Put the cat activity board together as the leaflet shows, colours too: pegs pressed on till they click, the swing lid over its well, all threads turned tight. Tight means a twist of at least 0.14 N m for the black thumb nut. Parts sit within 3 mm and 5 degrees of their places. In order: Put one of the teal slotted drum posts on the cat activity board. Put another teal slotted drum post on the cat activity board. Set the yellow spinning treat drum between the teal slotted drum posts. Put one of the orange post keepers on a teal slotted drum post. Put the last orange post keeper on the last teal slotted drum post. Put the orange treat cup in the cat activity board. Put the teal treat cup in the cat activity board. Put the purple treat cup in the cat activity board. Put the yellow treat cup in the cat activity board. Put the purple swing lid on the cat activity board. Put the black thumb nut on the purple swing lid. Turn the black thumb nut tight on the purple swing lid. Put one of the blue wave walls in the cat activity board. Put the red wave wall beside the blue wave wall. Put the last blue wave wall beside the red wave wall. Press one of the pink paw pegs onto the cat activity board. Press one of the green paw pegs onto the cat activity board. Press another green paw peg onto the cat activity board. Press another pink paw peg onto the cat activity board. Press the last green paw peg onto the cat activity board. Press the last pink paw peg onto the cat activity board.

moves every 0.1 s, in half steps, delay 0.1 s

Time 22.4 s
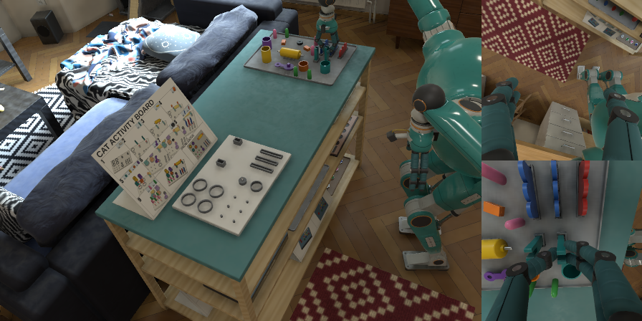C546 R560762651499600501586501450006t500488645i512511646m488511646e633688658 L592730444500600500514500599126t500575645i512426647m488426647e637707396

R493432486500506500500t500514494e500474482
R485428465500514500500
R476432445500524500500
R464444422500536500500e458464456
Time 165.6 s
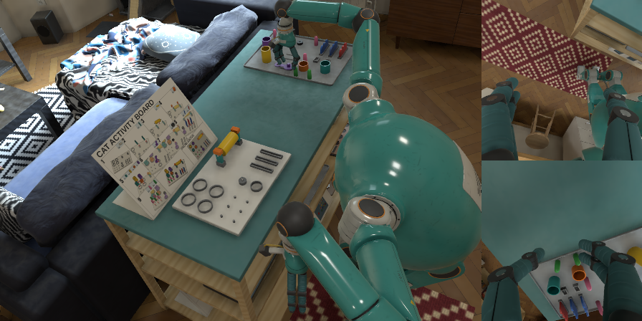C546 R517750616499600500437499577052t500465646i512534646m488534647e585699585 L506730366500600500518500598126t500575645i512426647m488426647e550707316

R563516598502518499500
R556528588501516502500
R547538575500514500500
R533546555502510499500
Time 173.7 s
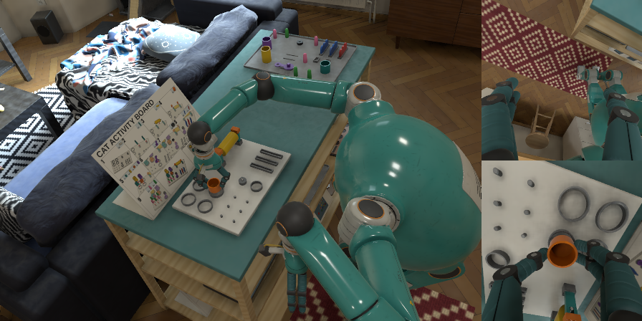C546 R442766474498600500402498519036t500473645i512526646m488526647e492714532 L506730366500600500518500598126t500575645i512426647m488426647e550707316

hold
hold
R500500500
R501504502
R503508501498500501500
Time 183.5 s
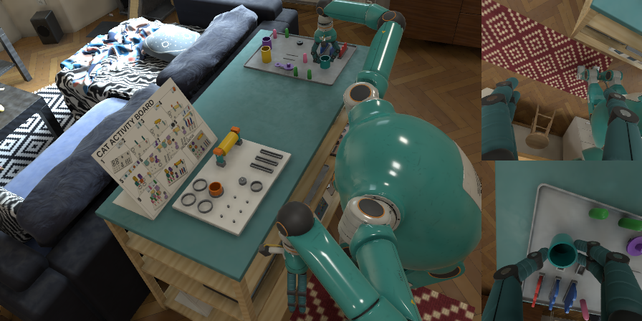C546 R557762636500600501402500518036t500473645i512526646m488526646e605700578 L506730366500600500518500598126t500575645i512426647m488426647e550707316

R487420486
R472434474
R453450454
R435462436
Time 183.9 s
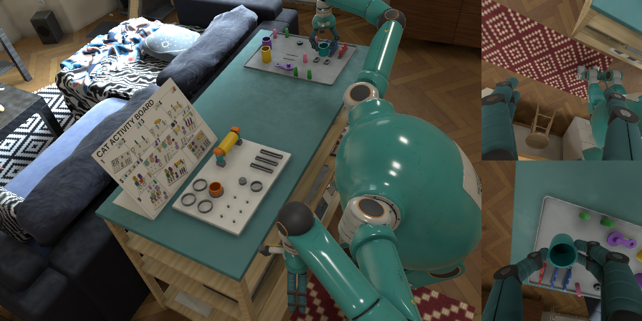C546 R554747633500600501402500518036t500473645i512526646m488526646e605699578 L506730366500600500518500598126t500575645i512426647m488426647e550707316

R422478422
R416490414
R414496410
R415498408e464506517
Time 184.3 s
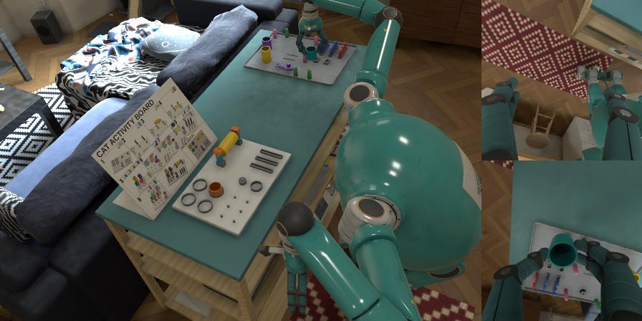C546 R536741614500600501402500518036t500473645i512526646m488526646e600697579 L506730366500600500518500598126t500575645i512426647m488426647e550707316

R417500407e455510522
R417500407
R419500406
R420500403
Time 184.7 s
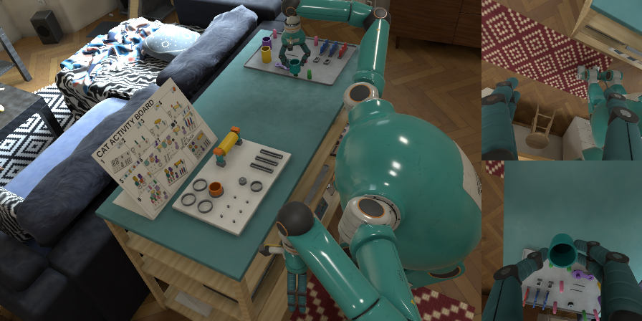C546 R518741594500600501402500518036t500473645i512526646m488526646e589698584 L506730366500600500518500598126t500575645i512426647m488426647e550707316

R422500402
R422500402
R423500402
R425500401
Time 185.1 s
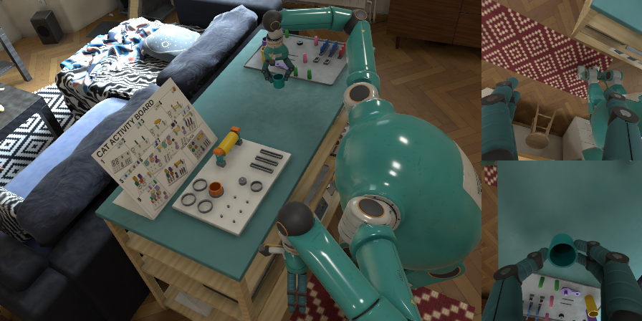C546 R501741573500600501402500518036t500473645i512526646m488526646e569701587 L506730366500600500518500598126t500575645i512426647m488426647e550707316

R426500398
R426500398e386516484
R428500397e389508474
R430500396
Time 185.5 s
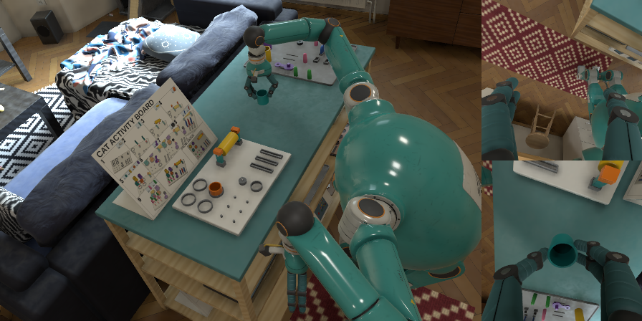C546 R487741553500600500402500519036t500473645i512526646m488526646e550705586 L506730366500600500518500598126t500575645i512426647m488426647e550707316

R432500395501498502500
R432500395
R435500394e410486437
R437500393e416478427
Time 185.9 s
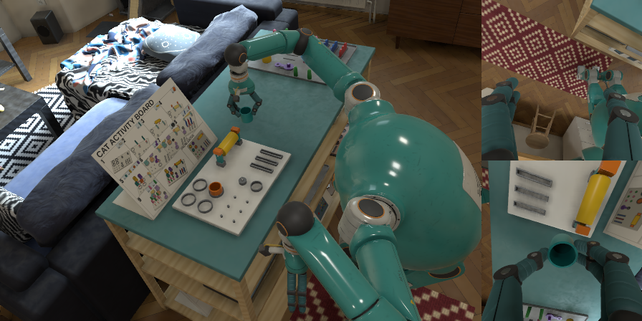C546 R470741528500600500402500518036t500473645i512526646m488526646e521705572 L506730366500600500518500598126t500575645i512426647m488426647e550707316

R436498391499500503500e420486421
R438500390e424498417
R438500390e428496406
R440500389e436496400
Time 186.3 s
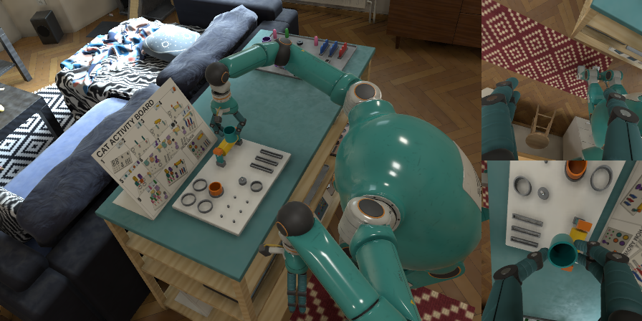C546 R456741504499600500402499518036t500473645i512526646m488526646e504703553 L506730366500600500518500598126t500575645i512426647m488426647e550707316

R443500387e444496394
R445500387499500503500e456494390
R446506388e464496384
R449510394
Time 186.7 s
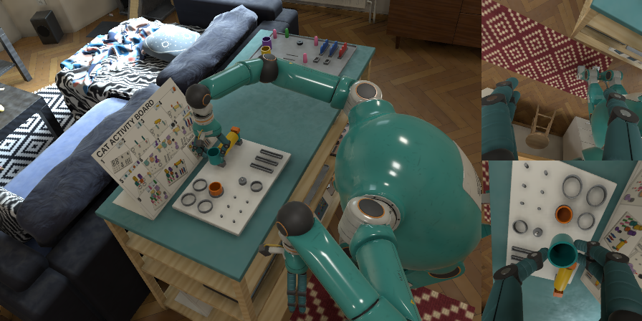C546 R444741480499600500402499518036t500473645i512526646m488526646e493702528 L506730366500600500518500598126t500575645i512426647m488426647e550707316

R457522407
R467536427
R478550455
R487560477
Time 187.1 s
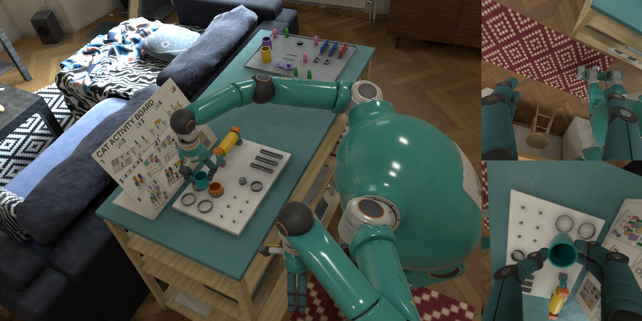C546 R436746463499600500402499518036t500473645i512526646m488526646e491704512 L506730366500600500518500598126t500575645i512426647m488426647e550707316

R494566492
R499566498
R500550500498500501500e495522513
R501528502
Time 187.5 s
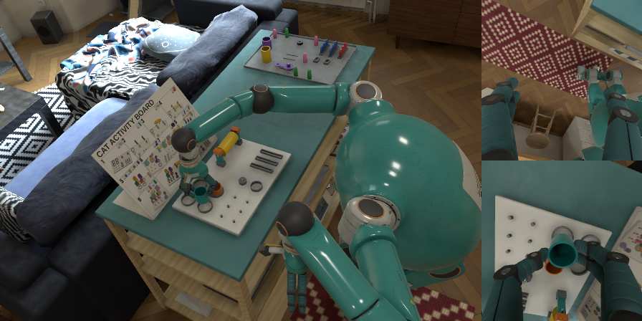C546 R434760459499600500402499518036t500473645i512526646m488526646e489711510 L506730366500600500518500598126t500575645i512426647m488426647e550707316

R501510502
R500506500
hold
hold
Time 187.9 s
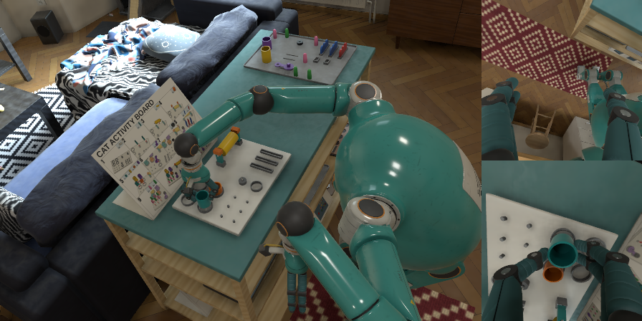C546 R434764460498600499402498518036t500473645i512526646m488526646e489713512 L506730366500600500518500598126t500575645i512426647m488426647e550707316

hold
R500502500
R497504499
R497508499
R497510499499500498500
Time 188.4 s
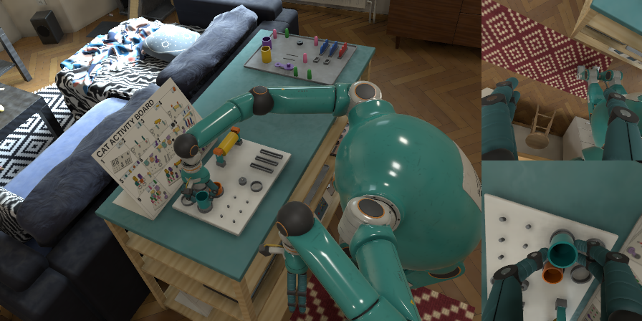C546 R434764459498600499402498518036t500473645i512526646m488526646e489713511 L506730366500600500518500598126t500575645i512426647m488426647e550707316

R497510499
R499508498
R500510500
R500510500
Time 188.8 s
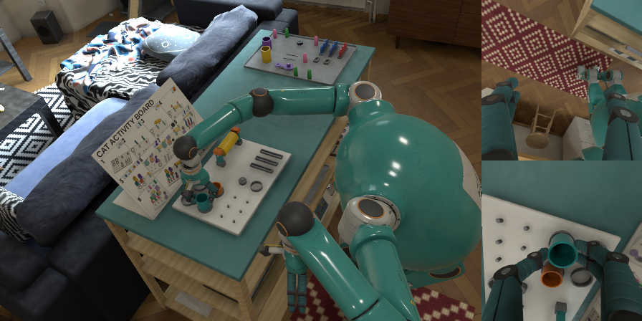C546 R434766459499600499402499518036t500473645i512526646m488526646e489714511 L506730366500600500518500598126t500575645i512426647m488426647e550707316

R500510500
R500512500
R500508500
hold
